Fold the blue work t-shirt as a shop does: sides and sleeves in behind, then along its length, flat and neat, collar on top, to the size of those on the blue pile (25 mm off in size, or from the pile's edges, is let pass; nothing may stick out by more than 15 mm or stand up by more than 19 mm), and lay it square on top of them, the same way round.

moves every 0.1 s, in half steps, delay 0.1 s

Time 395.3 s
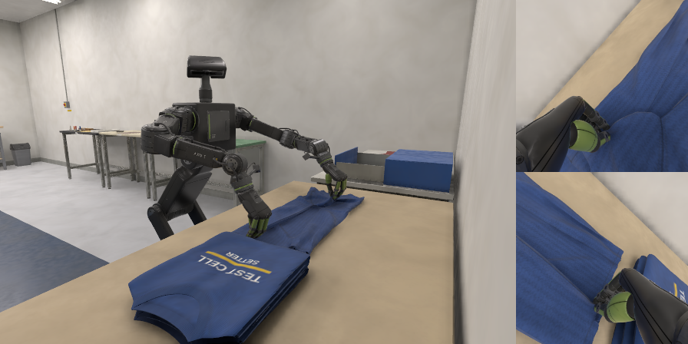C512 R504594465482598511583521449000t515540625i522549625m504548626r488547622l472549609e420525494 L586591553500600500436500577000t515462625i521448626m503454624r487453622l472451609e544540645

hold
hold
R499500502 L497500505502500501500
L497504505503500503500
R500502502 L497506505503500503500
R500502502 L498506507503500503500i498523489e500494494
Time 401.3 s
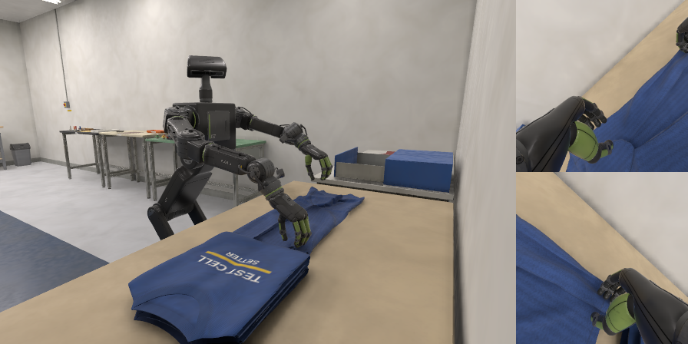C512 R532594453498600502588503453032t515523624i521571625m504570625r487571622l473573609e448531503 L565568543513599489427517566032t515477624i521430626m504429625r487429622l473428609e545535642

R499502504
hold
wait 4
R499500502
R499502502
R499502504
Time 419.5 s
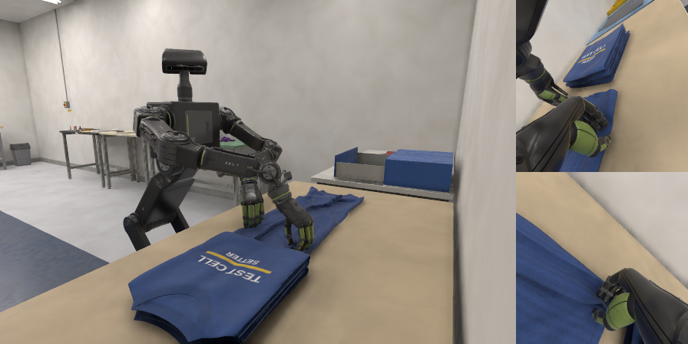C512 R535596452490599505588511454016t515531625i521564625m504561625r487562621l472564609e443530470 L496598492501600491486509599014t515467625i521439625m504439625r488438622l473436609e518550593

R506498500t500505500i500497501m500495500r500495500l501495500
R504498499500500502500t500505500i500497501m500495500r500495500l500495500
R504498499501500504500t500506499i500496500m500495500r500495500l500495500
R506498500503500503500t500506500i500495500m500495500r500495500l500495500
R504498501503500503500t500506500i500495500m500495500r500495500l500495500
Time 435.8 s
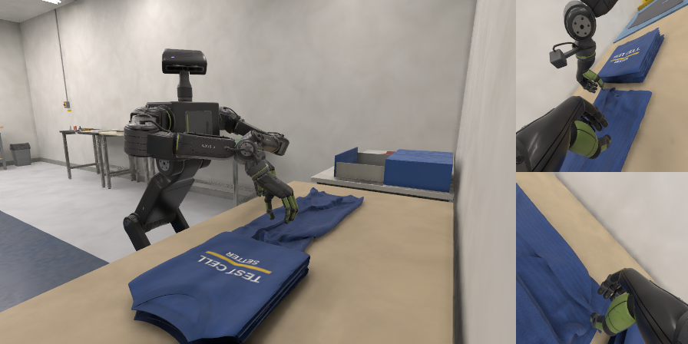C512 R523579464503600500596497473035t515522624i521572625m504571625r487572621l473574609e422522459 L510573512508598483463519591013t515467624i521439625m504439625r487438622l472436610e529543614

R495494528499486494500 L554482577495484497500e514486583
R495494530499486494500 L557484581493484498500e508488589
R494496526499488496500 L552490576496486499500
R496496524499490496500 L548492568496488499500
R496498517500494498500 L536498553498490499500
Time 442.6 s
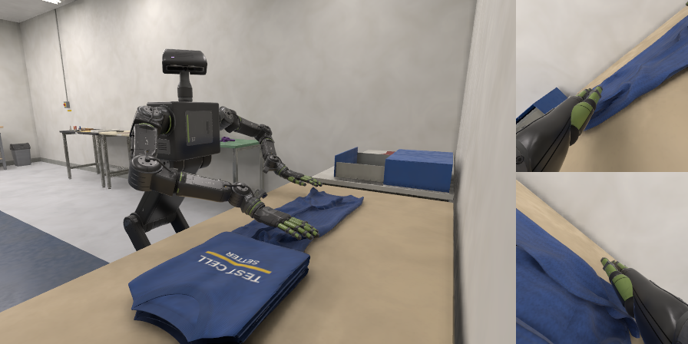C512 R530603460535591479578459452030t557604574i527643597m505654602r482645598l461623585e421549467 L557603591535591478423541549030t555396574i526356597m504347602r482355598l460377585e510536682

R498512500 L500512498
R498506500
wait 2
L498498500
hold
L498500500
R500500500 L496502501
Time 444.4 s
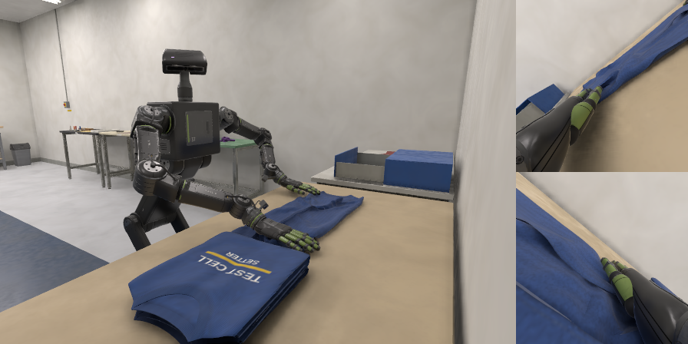C512 R531612459535591478578459452030t557604574i527643597m505654602r482645598l461623585e423553470 L555613592535591478423541548030t555396574i526356596m504347602r482355598l460377585e508542681

R498508499 L496508501
R498506500 L498504500
R498504500l499500500 L498502500
Li500501502
Rt499499501l500500499
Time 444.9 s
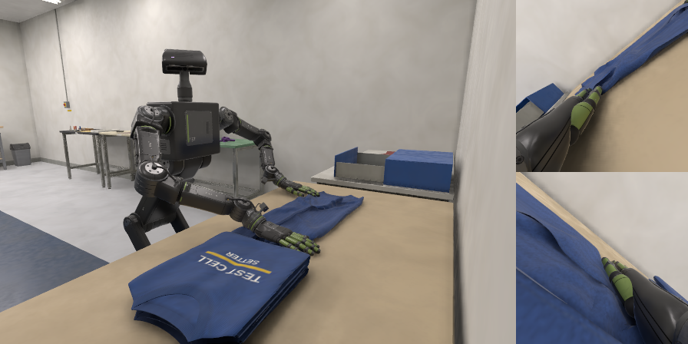C512 R531614459535591479577459452029t557604573i527643597m505654602r482645598l460623585e423554471 L555615592535591478423541548030t555396574i526355596m504346602r482355597l460377585e508542680

Rt499499502l500499500 Li501502502
Rt499499502
Rl500499500
Rl500499500
R498498499 L498496500i500502502
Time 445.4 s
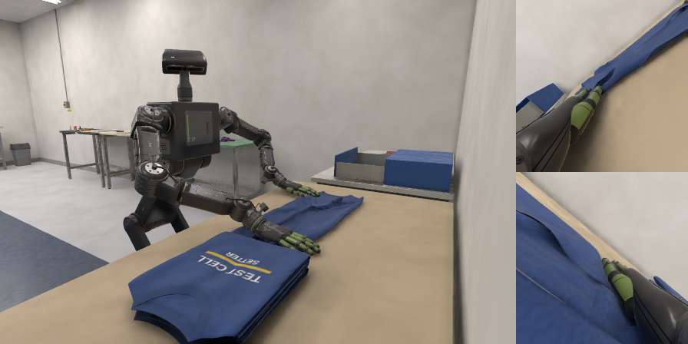C512 R531614459535591478577459452030t555604574i527643597m505654602r482645598l460621588e423554471 L555615592535591478423541548030t555396574i527356596m504346602r482355597l460377585e508543680

R498492499l500500499 L498488500
R498482499l500504494 L498476500
R498470500l499504492 L500466498
R498462500l499504494 L500460500i500499500
R498458500t500501499l500500499 L498456500500500502500i500499499
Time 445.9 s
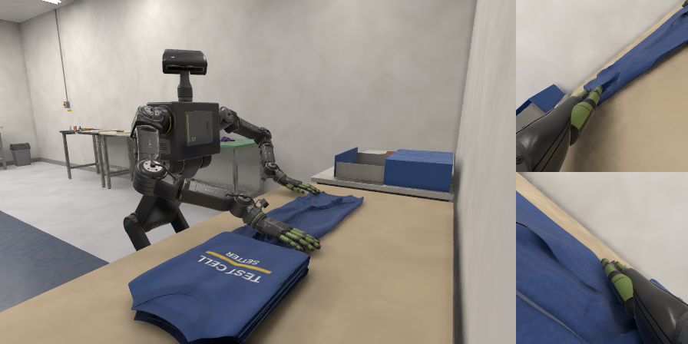C512 R531608459535591478578459452030t555603575i527643597m505654602r482645598l460623584e422551469 L555608592535591478423541548029t555396574i527357598m504347602r482355597l460377585e508539682

R499460504 L498456499
R502462510 L498458499502500501500
R509464518t501500500e511482495 L496462499503500503500i500501500
R513468526 L495464495501500504500i500501500
R517468537t499500500 L494466493501500504500i500497496
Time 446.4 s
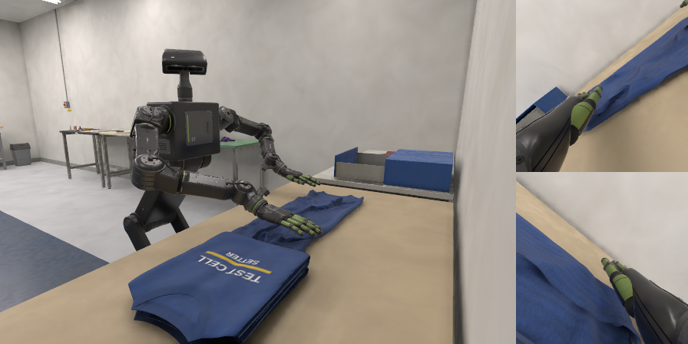C512 R533599462535591478577459452030t556604574i527643597m505654602r482645598l460623585e423547467 L554599592532592480422538549027t555396574i527361602m504347602r482355597l460377585e509534684

R519472545t497501500 L492468494503500503500
R521476544 L490472494
R521482542t499500500 L492478492502500501500
R515486535 L492484494
R511490528 L493488496500500502500
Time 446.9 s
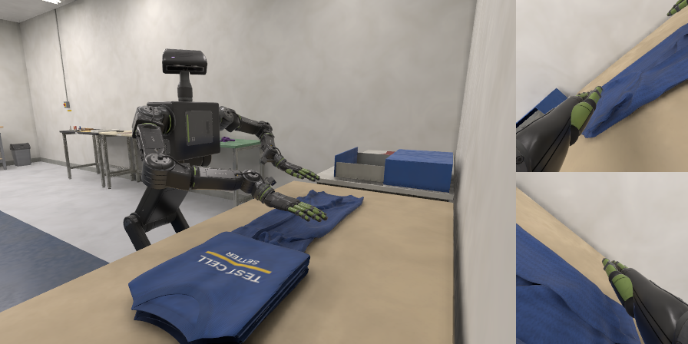C512 R539593473535591479578459452029t554604574i527643597m505654602r482645598l460623585e429547470 L553592590530594482421535550028t555396574i526360601m504347602r482355597l460377585e510531684

R506494517t501500500e516496506 L495492497
R501496506
hold
hold
R492494500500500502500 L505492495500502502500
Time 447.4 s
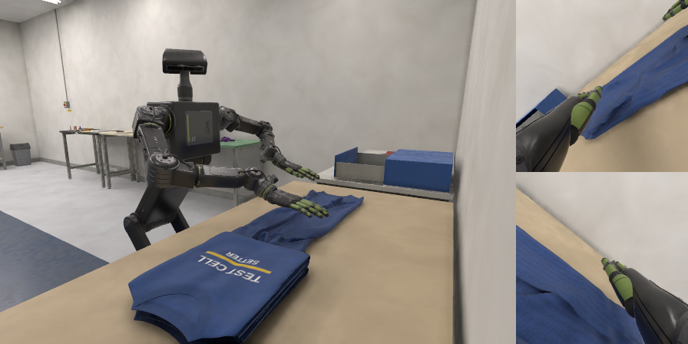C512 R540592476535591479577459452029t556604574i527643597m505654602r482645598l460623585e432547471 L552591590529594482420534550028t555396574i526360601m504347602r482355597l460377585e510531684

R485486500503500505500 L512484489503502503500
R479480497504500509500 L520474483505504505500
R472474495507500513500 L527468477505506505500
R468470496510500514500 L534462471506508507500
R464464495510500516500 L537456468506508509500
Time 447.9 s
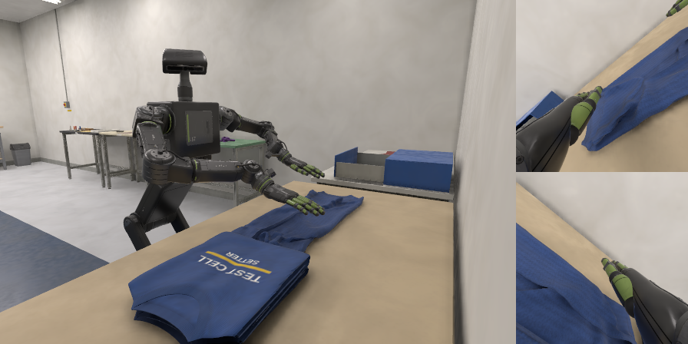C512 R535588476527595483580468450029t556604574i527643597m505654602r482645598l460623585e430543468 L557586585524596484421529554028t555396574i526360601m504347602r482355597l460377585e512530681

R464468497510500516500 L535458468504508507500
R470470497507500513500 L531464474504506507500
R477478499506500509500 L522472482503504505500
R484484500504500507500 L513480486503504503500e515490486
R490492500 L507490494
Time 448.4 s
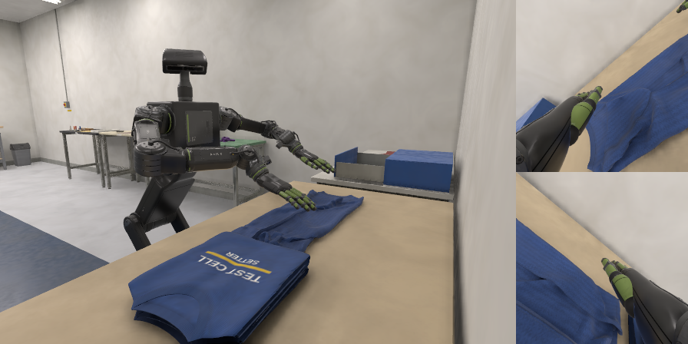C512 R527581476516598490583482448029t556604574i527643597m505654602r482645598l460623585e426536464 L566576578516598487423521560028t555396574i526360601m504347602r482355597l460377585e519529674

R496494499500500502500 L501494498
hold
hold
hold
Lt511508504i499502501m500502502
Lt523533521i497513512m500510510r501506506l501501502
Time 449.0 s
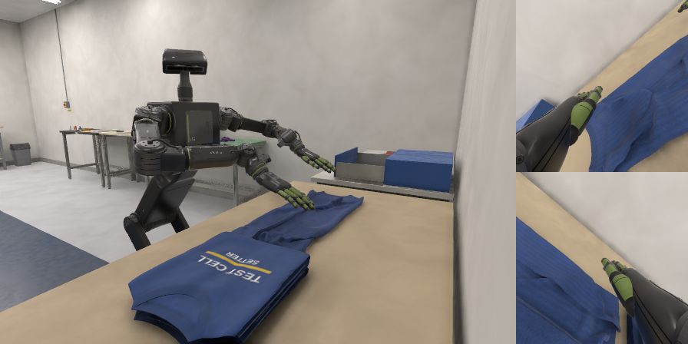C512 R526581476515598490584483448029t556604574i527643597m505654602r482645598l460623585e426536463 L566576578516598487423521560028t556396574i526360601m504347602r482355597l460377585e520529673

Lt514562538i496521517m500525518r503516514l503503505
Lt479585545i496529518m500538519r504527519l507509511
Lt441585529m500535512r504529517l510516515
Lt450554512l507512510
Lt467528499r501511504
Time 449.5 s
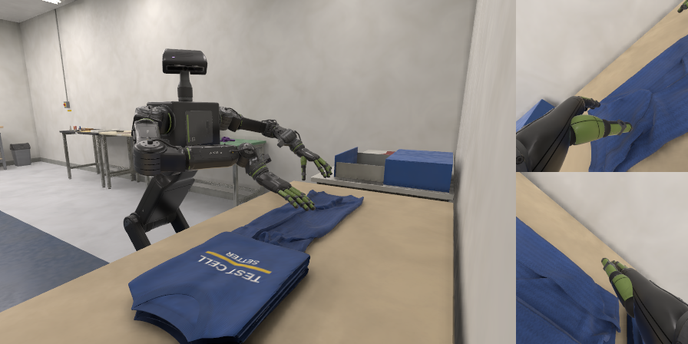C512 R527581476515598490584483448029t556604574i527643597m505654602r482645598l460623585e427536464 L566576578516598487423521560089t536495626i521392623m505389625r487386619l469390598e520529673

Lt487511497l502503502
Ll502503502
Rt508493504i499496505m500497502
Rt523468520i497489512m500488511r501495506l500499502
Rt515438538i495474521m499474518r503485513l503494508 Ll500501501
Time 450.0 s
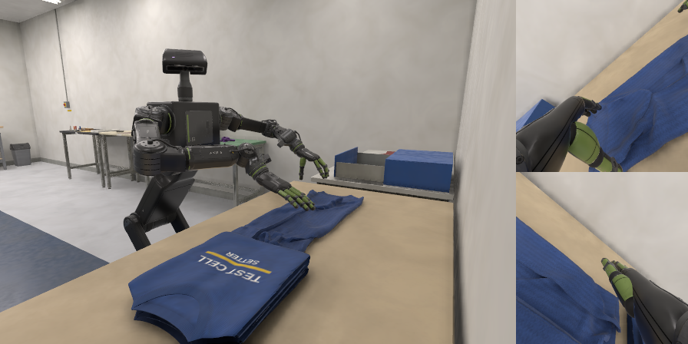C512 R527581476515598490584483448030t557603575i527643598m505653603r482645598l460623585e427536464 L566576578516598487423521560096t515512623i521394624m505393625r487393621l472395602e520529673

Rt482415545i496472519m499464518r504472519l507488513
Rt440415531m500469512r503476515l510486513 Ll499500500
Rt449444512i499486507m500480505r502479510l507491507 Ll500499500
Rt468471499m500491502r501488505l504495504
Rt489488497l502496503
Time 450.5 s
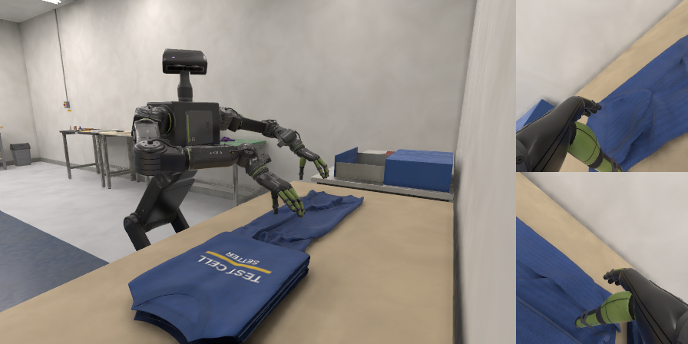C512 R527581476515598490584483448096t524495625i522609623m504609625r487612620l470608600e427536464 L566576578516598487423521560096t515513623i521394624m505393625r487393621l472396603e520529673

Rt494495498
Rm500499500
R496500499t498515501i500489501m500487500r500487500l501491505 L500498498t500482501i500512501m499513500r500513500l500509505
R494500500t499517501i500488501 L504498493502502500500
R492500500502500501500t499515501i500487500m500489500r500489500l500491504 L513498486502504501500t500485501i500513500m500512500r500512500
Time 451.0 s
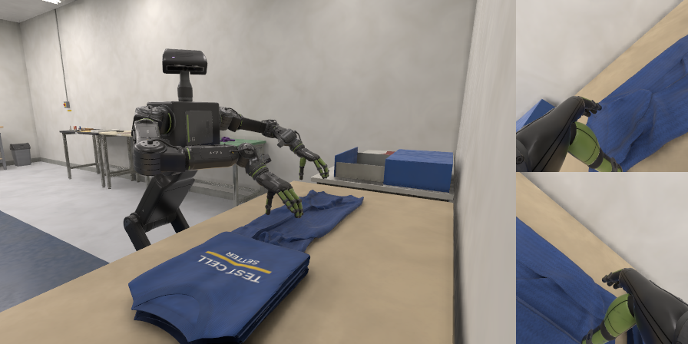C512 R526581476515598490584483448088t515496624i521598626m504599626r487600622l472600605e426536463 L567576577516598487423520560087t515503624i521402626m504400625r487400622l472400605e520529672

R490502500503500505500t500513500i500489500m500488500r500488500l500490504 L520498481503504505500t500487500i500512500m500512500r500512500l501510504
R487502499503500505500t500514500i500488500m500488500r500488500l500491502 L523498478503504505500t500487500i500513500m500512500r500513500l501511503
R485504500503500505500t500513500i500488500m500488500r500489500l501485501 L528498472505506505500t500494500i500513500m500512500r500512500l501511502
R484506500504500507500t500510500i500488500m500488500r500488500l500488500 L530500470508506506500t500497500i500505500m500506500r500505500l500510500
R486510501504500507500t500509500i500488500m500488500r500488500l500489500 L532500469506506507500t500498500i500504500m500505500r500505500l500503499
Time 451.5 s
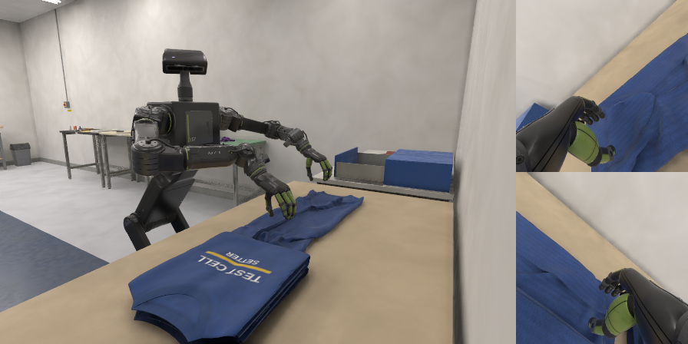C512 R524582476511599493584487448051t515516624i521581625m504583626r487583622l473584609e425536463 L573576572511599490425515564052t515485624i521420625m504417625r487418621l473415610e524530666

R487510499504500507500t500508500i500488500m500487500r500488500l500488500 L530502470506508507500m500504500l500503500
R487510497506500507500t500509500i500488500m500487500r500487500l500488500 L530502470505508505500t500494500i500504500m500502500r500503500
R489510497503500505500t500509500i500495500m500492500r500489500l500490500 L530504470505506505500t500499500i500501500m500502500l500502500
R491512498503500505500t500503500i500494500m500494500r500494500e502496500 L528510470505504505500t501491499i500505500m500503500
R491514498503500505500t500503500r500497500 L524512473505502505500t500501500i500499500m500501500
